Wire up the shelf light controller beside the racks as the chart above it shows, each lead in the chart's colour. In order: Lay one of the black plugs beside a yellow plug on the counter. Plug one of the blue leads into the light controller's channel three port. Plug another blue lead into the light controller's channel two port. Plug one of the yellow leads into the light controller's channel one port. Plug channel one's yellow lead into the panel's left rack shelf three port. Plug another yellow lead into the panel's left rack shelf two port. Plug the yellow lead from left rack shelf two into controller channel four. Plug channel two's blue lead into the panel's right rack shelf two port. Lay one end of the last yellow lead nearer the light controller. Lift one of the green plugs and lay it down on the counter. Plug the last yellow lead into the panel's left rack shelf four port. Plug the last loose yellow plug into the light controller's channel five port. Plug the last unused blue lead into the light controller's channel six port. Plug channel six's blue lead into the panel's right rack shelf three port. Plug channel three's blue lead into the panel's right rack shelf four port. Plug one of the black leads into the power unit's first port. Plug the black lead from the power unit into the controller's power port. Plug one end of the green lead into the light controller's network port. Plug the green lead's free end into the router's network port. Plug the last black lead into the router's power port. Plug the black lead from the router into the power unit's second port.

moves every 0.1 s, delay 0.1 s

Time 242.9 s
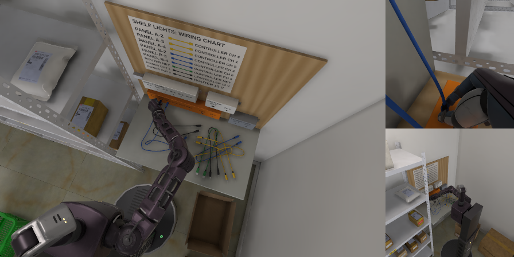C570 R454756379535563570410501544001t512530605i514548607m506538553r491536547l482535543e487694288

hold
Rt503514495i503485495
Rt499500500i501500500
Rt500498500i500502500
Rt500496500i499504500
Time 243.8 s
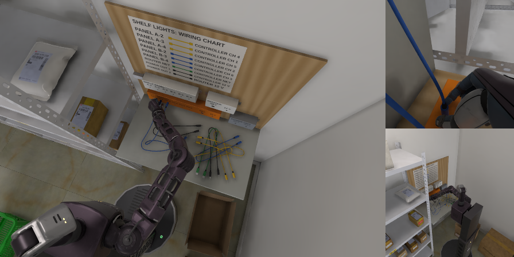C570 R455755379535563570411501545013t512522605i513557606m506537555r491535548l482534544e487694288

Rt501502500i500498500m500500504r500500505l500500502
Rm500499503l500501503
R498496498m499500503r500500503
R497491495l500500501
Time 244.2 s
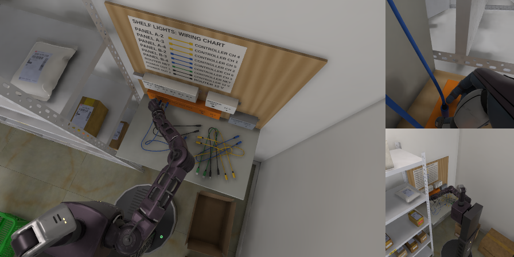C570 R454756379535563570411501545013t512522605i512558605m506537561r492534554l482533547e487694288

R497488492500502501500r500500501l500500501
R497488489499505504500
R498491491498506504500
R498494495498504503500e500491500
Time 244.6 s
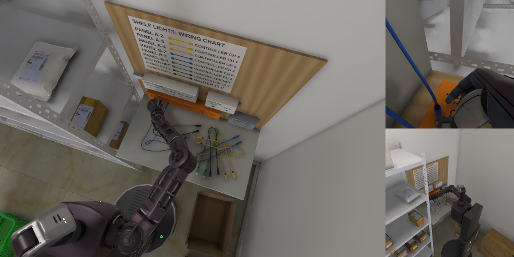C570 R454752377536564568412499547012t513522605i513557605m505537562r492534555l482534549e489691286

Re497493502
R498500499
hold
hold
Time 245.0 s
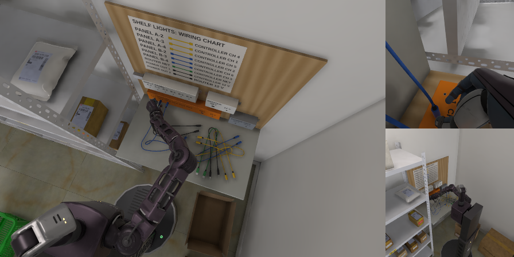C570 R453751375536566566414497550012t513522605i513557605m505537562r492534555l482534549e489689286

Rt500496501i500504501
Rt499487502i499515502
Rt500476500i500525500
Rt500473498i500526497
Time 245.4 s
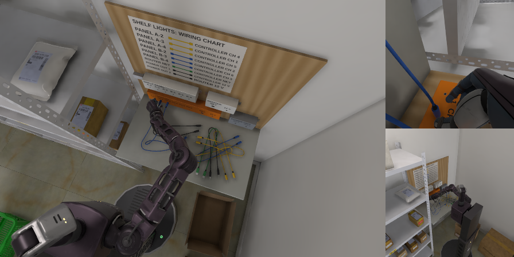C570 R453751375536566566414497550019t512518606i512563607m505537562r492534555l482534549e489689286

Rt501479497
hold
hold
hold
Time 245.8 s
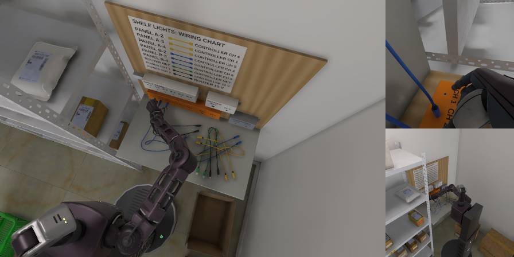C570 R453751375536566566414497550059t513491604i512588604m505537562r492534555l482534549e489689286

hold
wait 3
R505494487498509505500t500507501i500492500l501499501
R512490475495517511500t500511497i500483490
R522490467494521514500t499512494i500483488
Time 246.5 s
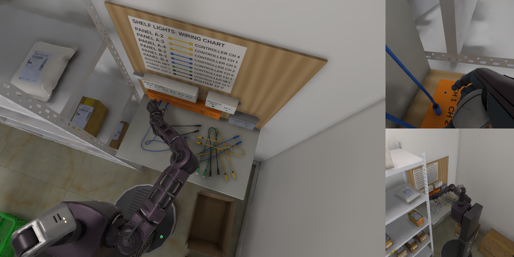C570 R455750372538568562418495557054t513493604i512583604m505537562r492534555l482533550e490688286

R530496464493522515500t500512488i501489489
R538503464493522515500t500512489i501491495e531499470
R543508464493521514500t501512492i501490498
R546510465494520513500t501511496
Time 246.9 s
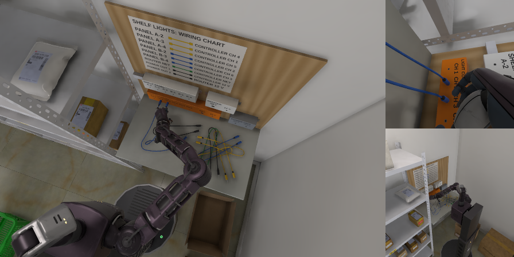C570 R468749358538581544440485579029t513510593i513565592m505537562r492534555l482533550e502687275

R548513465494520513500t501507499i501495500
R549516466494520513500t500503500i500496500
R548518468493520513500e520506466
R548519470493520513500t500501500i500498500e517503468
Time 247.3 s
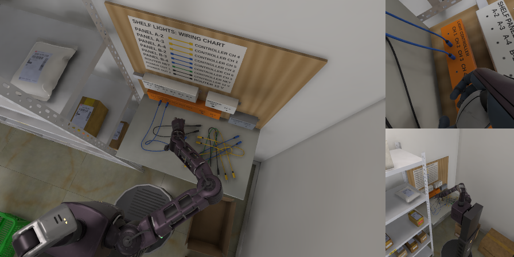C570 R487755343532591527467483593017t514518591i514558591m505537562r492534555l482533550e513691260

R548521472493520514500t500503500e513504471
R546522474493521514500e510507475
R541522477493522514500t500503499i500496499m500500499l500500499e507505481
R533522482493522514500t500502500i500499500m501500500l500501500
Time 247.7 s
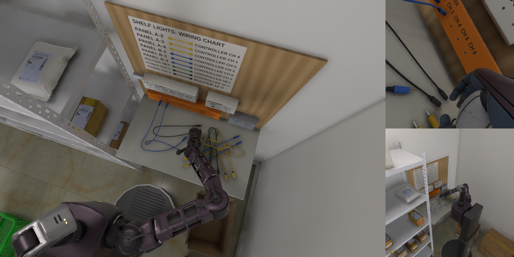C570 R505764331519598511498489599014t514521591i514557592m505537562r492534555l482533550e518693248

R524520487494521514500t501503499i501497499l500500499
R514515492495517511500t501500500i500502500m500500501l500500501
R507510496497511507500
R501505499498506503500
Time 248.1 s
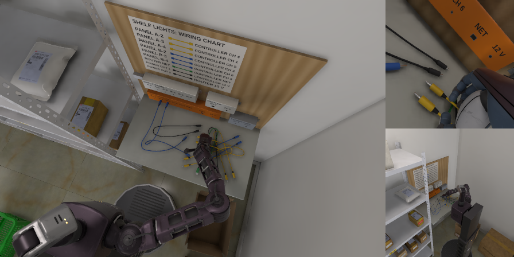C570 R514772326502600501525498597011t515523590i515556591m505537562r492534555l482533550e519695245

R499501500499502501500
hold
hold
hold
R494502501
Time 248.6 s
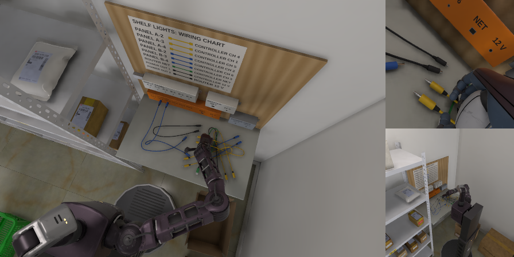C570 R514773326500600500528500596012t515522590i515557591m505537563r492534555l482533551e519695246

R489506503500501500500
R487510503
R489512503500502500500
R493511501
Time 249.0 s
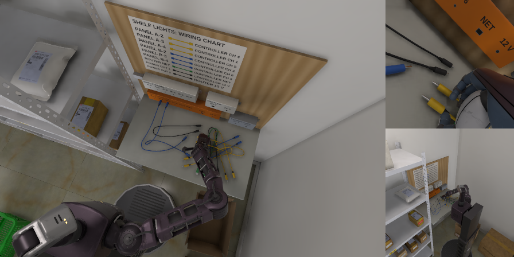C570 R510776327500600500529500596012t515522590i515557591m505537563r492534555l482533551e518697248

R497510500
R499506499
R499504499
R499503499
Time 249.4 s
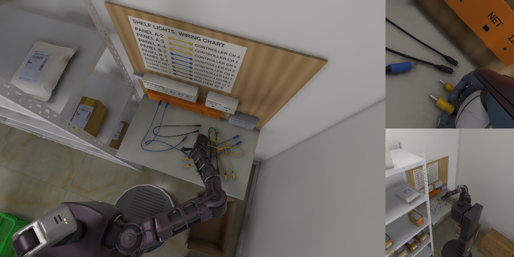C570 R509779327500600500530500595012t515522590i514557591m505537563r492534555l482533551e517700249

Ri500499501
hold
hold
hold
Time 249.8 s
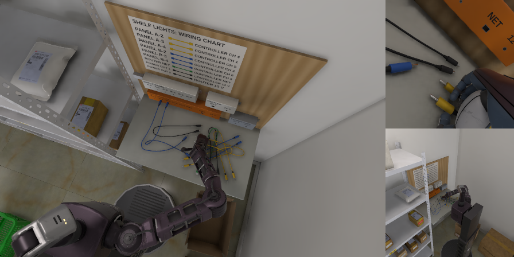C570 R509779327501600501530499595012t515522590i514557591m505537563r492534555l482533551e517700249

R499502499
R499501499
hold
Rt500505500i501495500
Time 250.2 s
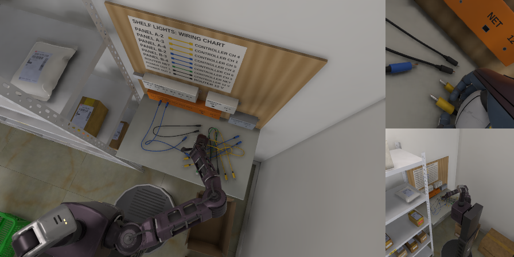C570 R509779327500600501530499595012t515522590i514557592m505537563r492534555l482533551e517700249

R499500499
Ri501495500
Ri500495500
R499500500t500501500i500495500
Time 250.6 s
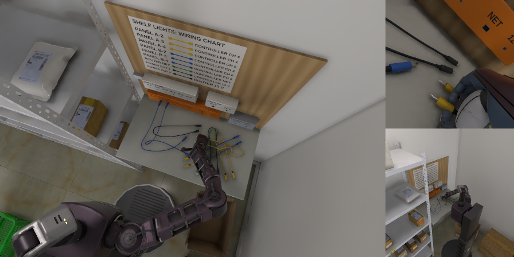C570 R509779327500600500530500595005t515526590i515551592m505537563r492534555l482533551e517700249

Rt499496500i500495500
Ri501495500
Rt500497500i501495500
R499500500t500501500i500499499
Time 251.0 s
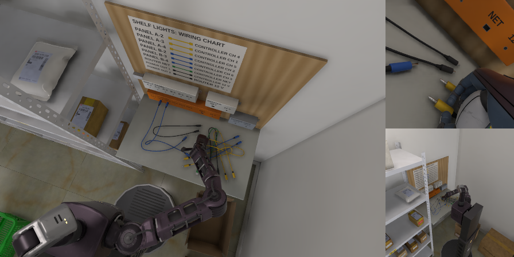C570 R509779327500600500530500595005t514524590i516546592m505537563r492534555l482533551e517700249

Rt500505499i500498498m500500498r500500499l500500498
Ri500497497m500500497r500500497l501500498
Rt501505498i501496498
R499500499i501495498m500500497l501500498
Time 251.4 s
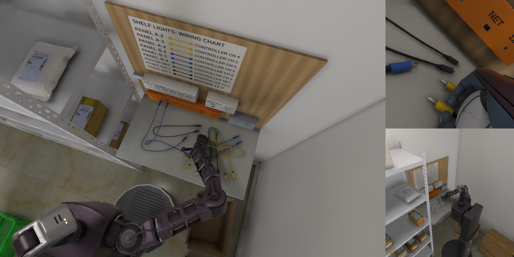C570 R510779327500600500530500595003t514525591i516546591m505537560r492534554l482533549e517700249

Rt501504498m500500497r500500498
R499501500r500500498l500500498
R499500500m500500497r500500498l500500498
hold
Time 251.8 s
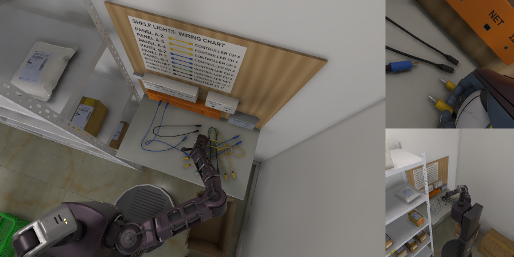C570 R510779327500600500530500595003t515526590i516546592m505537557r492534551l482533547e517700249

R499500500m500500498r500501498l500501498
hold
hold
hold
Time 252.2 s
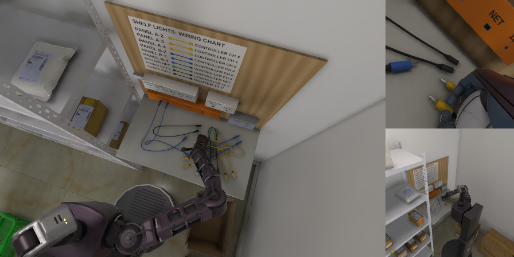C570 R510779327500600500530500595003t515526590i516546592m505537555r492535549l482534545e517700249

Rt500503499m500501499r500501499l500501499
hold
R499501499
hold
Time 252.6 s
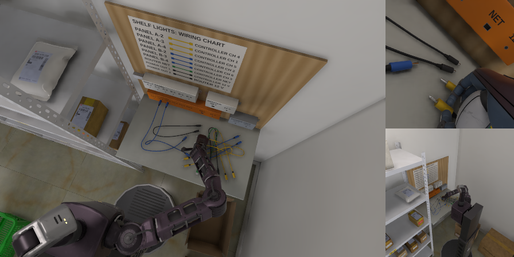C570 R510779327500600500530500595003t515526590i516546592m505538554r492535548l482535544e517700249

R499500499
R499500500
hold
hold
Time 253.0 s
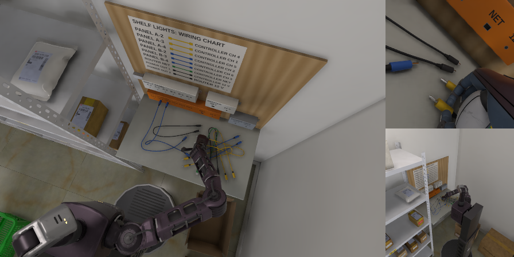C570 R510779327500600500530500595003t515526591i516546592m505538554r492536548l482535544e517700249

hold
hold
Rt500502499i500498498
Rt501500500i500499500
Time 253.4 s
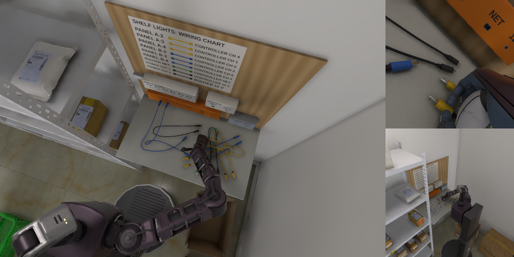C570 R510779327500600500530500595003t515526591i516546592m505538554r492536548l482535544e517700249

Rt500498500i500502500
Rt500495501i500504500
Ri500505500
Rt500497500
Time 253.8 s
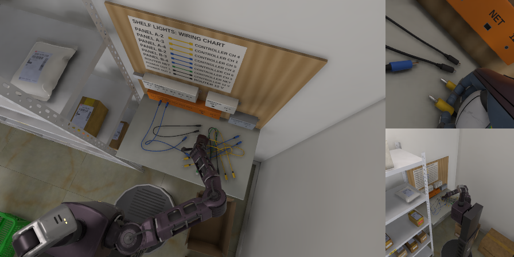C570 R510780327500600500530500595008t515523591i516548592m505538554r492536548l482535544e517700249

Rt500503499i499505500m500499502r500500502l500500501
Ri499503500
R499501499
R499504499t500501500m500500501r500499501
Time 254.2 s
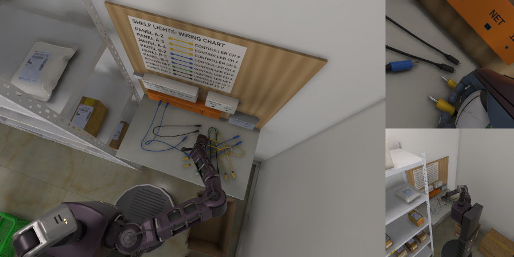C570 R510780327500600500530500595008t514524590i515553592m505537556r492535550l482535545e517700249

R499504500l500499501
R498503500
hold
Ri500502501
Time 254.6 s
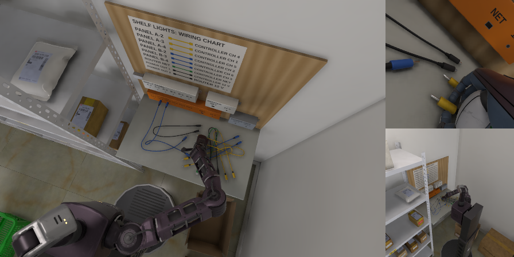C570 R510781327500600500530500595007t514525590i515553591m505537556r492535551l481534545e517701249

hold
hold
hold
Ri500502502
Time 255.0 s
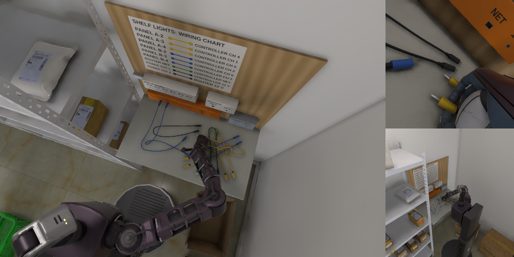C570 R510781327500600500530500595007t514525590i515553591m505537556r492535551l481534546e517701249

hold
Rt500504500i500496501m500500506r500499505l501499505
hold
Rt500504500i500496500m500500505
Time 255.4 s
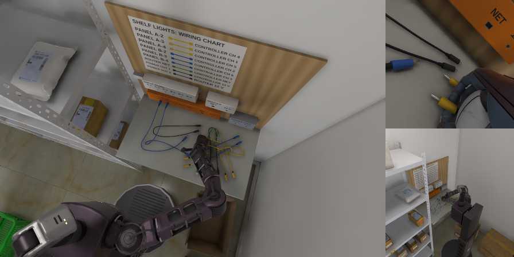C570 R509781327500600500530500595005t514526590i515552591m505537559r492534553l482533548e517701249

R499501499500500500500i500496500l500500501
Rt500499500i500499500
Rt501501498i501497498m500500498r500500498l500500498
Rt501502498m500500497
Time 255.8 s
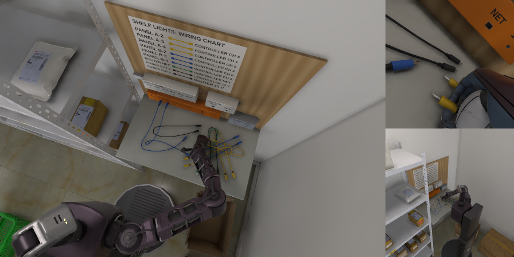C570 R509781327500600500530500595003t514528590i515549591m505537562r492534556l482533550e517701249

R499498499t501504499i501496499r500500497l501500498
Ri500497500m500500497l501500498
R499497500r500500498
Ri500496499m500500497r500500498l500500498
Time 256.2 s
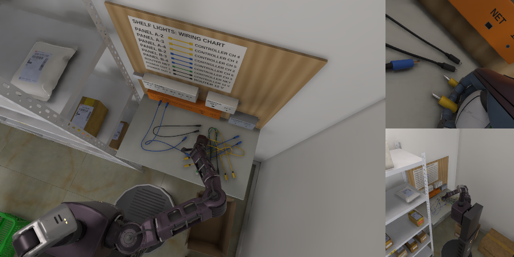C570 R509780327500600500530500595001t515528590i516548591m505537559r492533553l483533548e517701249

Rr500500498l500500498
Rt500504498m500500497r500500498
hold
R499495500
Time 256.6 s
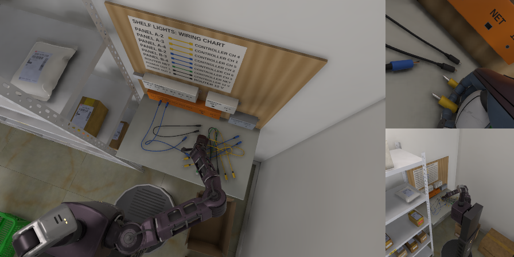C570 R509780327500600500530500595001t515528590i515548592m505537555r492533550l482533546e517701249

R499491499i501496498m500501499r500501499l500501499
R499483499
R499479499
R499484500
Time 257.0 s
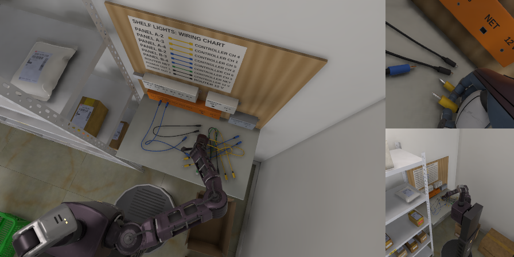C570 R510776327500600500530500595001t515529590i516548592m505538554r492534549l482534545e518699248

Rt500504499r499501499l500501499
hold
hold
hold
